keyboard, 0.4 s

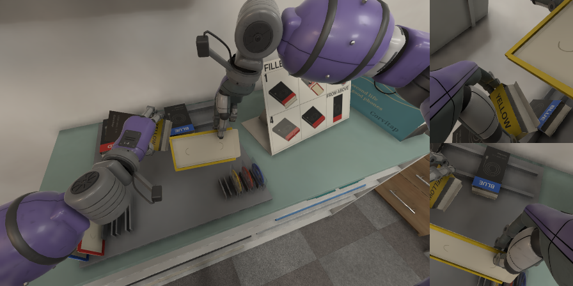R 13 299 290, -12 84 -52, -14 51 85, 0, tips 15 42 123, 23 52 125, 5 53 124, -10 42 56. L -165 341 324, -7 73 68, -17 66 -73, 85, tips 15 2 125, 23 -99 126, 7 -98 125, -10 -43 56. Base. Head -19 49. Camera 488, 0 76 65, 100 0 0

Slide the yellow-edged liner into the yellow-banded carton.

R> d12 f6 w15 k4 e14 l6 thumb -1 0 1 index -1 -1 0 ring 0 1 -1 L> d2 i1 x15
